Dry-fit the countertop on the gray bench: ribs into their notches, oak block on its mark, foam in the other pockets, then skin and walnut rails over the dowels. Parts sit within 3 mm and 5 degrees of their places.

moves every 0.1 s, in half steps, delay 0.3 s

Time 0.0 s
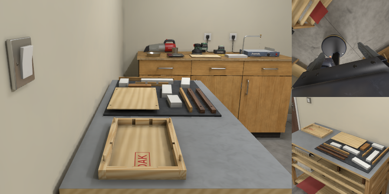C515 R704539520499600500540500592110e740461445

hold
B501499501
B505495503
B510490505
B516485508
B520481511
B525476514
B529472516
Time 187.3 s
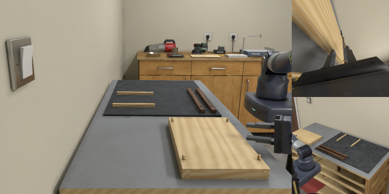C515 R585589462413511547487401499034e646531501

R501422522509500488500
R492446557527500467500
R487482593543498447500
R487504617545496436500
R489512624540498432500
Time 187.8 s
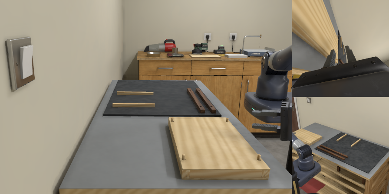C515 R588577463413513548483401496034e648520504

R488514626534500431500
R490516626525500431500
R492516625517502432500
R492514625509504435500
R493514623499504438500
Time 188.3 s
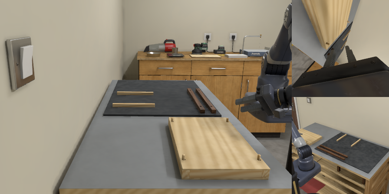C515 R585576489425537554439429465034e642493520

R493514623492506442500
R495512619485508448500
R495510618479510452500
R495510618473514458500
R494510615468516465500
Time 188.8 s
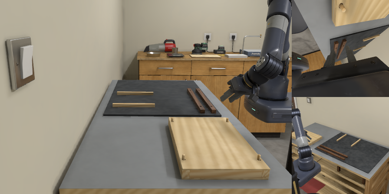C515 R583580526463572558409484462034e633476543

R492510614465518474500
R490508614461522484500
R490506614460524492500
R487506612462524499496
R483506609468524507500
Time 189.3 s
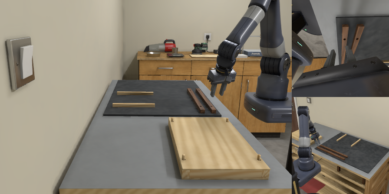C515 R581584557498593537404509474034e629466569

R484510603472522511500
R490522573482516508500
R494532538492508505500
R497524514
R499508504
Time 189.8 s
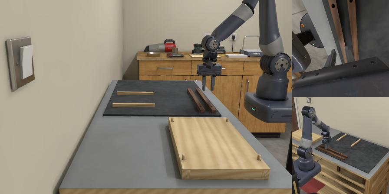C515 R577586587502600504400502494030e632463588

hold
hold
hold
hold
R500500500
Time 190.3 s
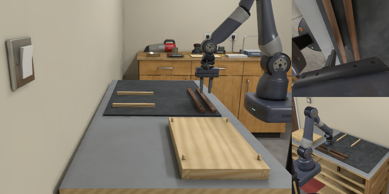C515 R576590592499600500400499498030e628464591

hold
hold
R502500501
hold
hold
R500500500
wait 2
R499514502500502500500
R497528501
R497532501
R498528499
R500524500
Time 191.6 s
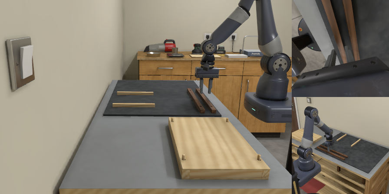C515 R576592592500600500400500498030e627465590

R500520500
R502510501
hold
hold
R501500503500500500470
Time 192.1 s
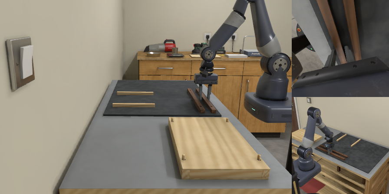C515 R576599592500600500400500499030e620468591

hold
hold
hold
hold
hold
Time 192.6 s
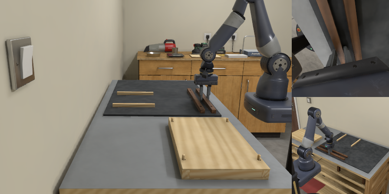C515 R576600592500600500400500499019e619468591

R500472500
R499444497
R495426485
R485424467
R467450434
R451484407
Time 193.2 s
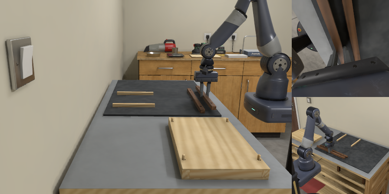C515 R576594591500600500400500498019e625466590

R441502393
R443502394
R444502392497502501500
R442502391
R442502391
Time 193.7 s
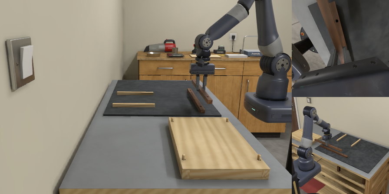C515 R565584572500600501400500499019e625466583

R442502391
R443502394
R443502394
R443502394
R445502395
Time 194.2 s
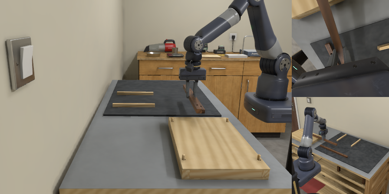C515 R549584543500600500400500499019e612475570

R446502397
R448500402
R460500424
R474500450
R486498476
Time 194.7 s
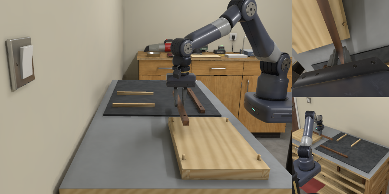C515 R534585513500600500400500499019e599491554

hold
hold
hold
hold
hold
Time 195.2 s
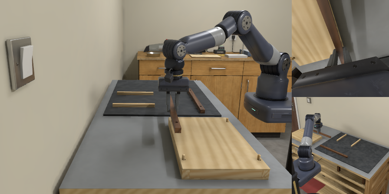C515 R527586500500600500400500499019e594502547

R501496503
hold
R503496503
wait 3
B500504500
B500515500
B500530500
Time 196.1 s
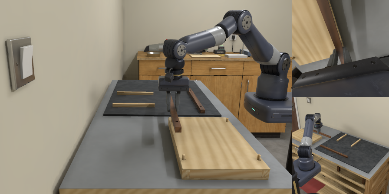C515 R527585501500600500400500499019e594502547

B500544500
B500552501
B500555501
B500553500
B500546500
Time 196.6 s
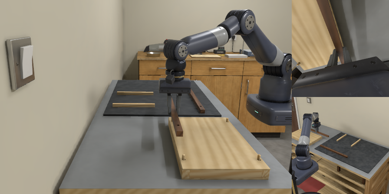C515 R527585489500600499400500499019e595502535

B500534500
B500519500
hold
hold
hold
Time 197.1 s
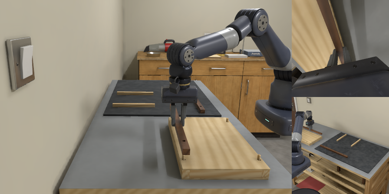C515 R528586462500600500400500499019e596502509

hold
hold
hold
hold
R499508502
